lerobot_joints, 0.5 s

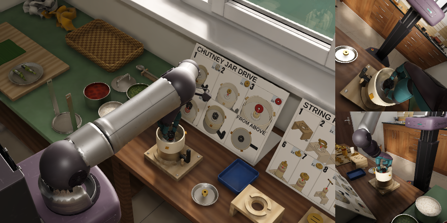R joints -1 84 42 54 -34 90 -154, 522 171 127, 0 0 -100, -98 -19 0, 14, tips 15 27 124, 15 67 125, 7 45 62, -10 42 56, -22 42 51. Torso joints 821. Base. Camera -172 -655 1313, 45 55 -71, 77 -64 0
{"j1.pos": -1.5, "j2.pos": 84.0, "j3.pos": 42.2, "j4.pos": 54.1, "j5.pos": -34.2, "j6.pos": 90.4, "j7.pos": -154.4, "grip.pos": 15, "thumb_x.pos": 15.4, "thumb_y.pos": 26.6, "thumb_z.pos": 123.8, "index_x.pos": 15.3, "index_y.pos": 67.0, "index_z.pos": 125.2, "middle_x.pos": 6.7, "middle_y.pos": 45.1, "middle_z.pos": 62.3, "ring_x.pos": -10.0, "ring_y.pos": 42.3, "ring_z.pos": 55.9, "little_x.pos": -21.9, "little_y.pos": 41.9, "little_z.pos": 50.8, "t1.pos": 820.6, "forward.pos": 0.0, "left.pos": 0.0, "turn_left.pos": 0.0}

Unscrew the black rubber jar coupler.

{"j1.pos": 0.7, "j2.pos": 84.1, "j3.pos": 42.7, "j4.pos": 54.5, "j5.pos": -30.4, "j6.pos": 87.8, "j7.pos": -147.5, "grip.pos": 23, "thumb_x.pos": 15.5, "thumb_y.pos": 22.0, "thumb_z.pos": 124.0, "index_x.pos": 15.1, "index_y.pos": 72.7, "index_z.pos": 125.5, "middle_x.pos": 6.7, "middle_y.pos": 44.3, "middle_z.pos": 62.8, "ring_x.pos": -10.5, "ring_y.pos": 41.8, "ring_z.pos": 56.5, "little_x.pos": -21.5, "little_y.pos": 41.9, "little_z.pos": 50.7, "t1.pos": 820.6, "forward.pos": -0.2, "left.pos": 0.0, "turn_left.pos": 0.0}
